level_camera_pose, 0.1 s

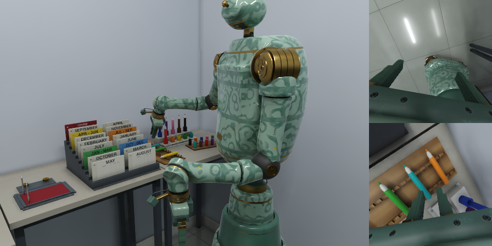R -185 426 1554, -28 92 29, -29 -37 88, 26. L -23 547 793, 0 100 0, -18 0 98, 110. Base. Camera 1321, 0 23 97, 100 1 0
R454606638472592529471463588026 L494637448500600500482500598110 B500500500

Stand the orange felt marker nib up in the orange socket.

R447608642482595527459468585026
